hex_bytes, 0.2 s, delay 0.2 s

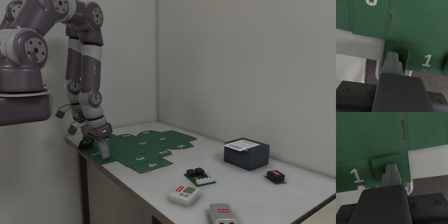R -236 352 949, 16 98 13, 62 0 -78, 0. L -343 322 1090, 15 98 12, 61 0 -79, 0. Base. Camera 375, 0 19 98, 100 0 0

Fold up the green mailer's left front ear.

800800800800800800FEE7E482D876800800800FFF800800800
